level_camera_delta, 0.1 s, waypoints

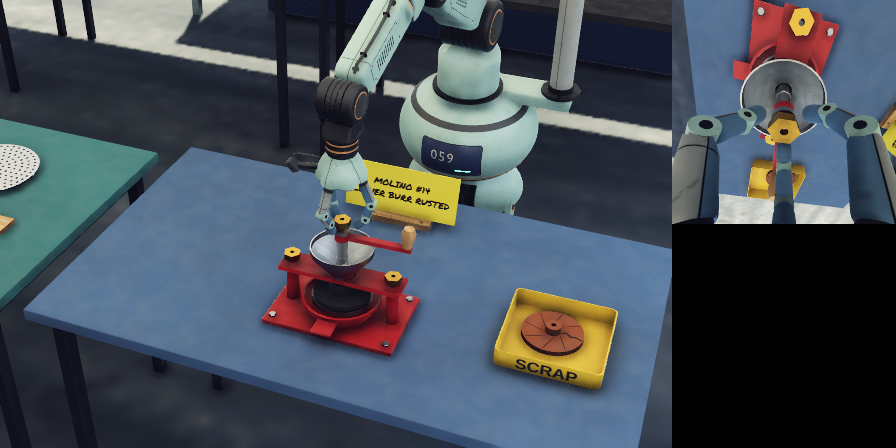R 10 1043 1517, 0 100 1, 62 -1 78, 44, tips 0 -29 147, 26 15 146, -26 15 147. Base. Camera 2047, 0 57 82, 100 0 0

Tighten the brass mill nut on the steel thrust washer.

R500500500500500500499t500500500i500500500m500500500 B500500500
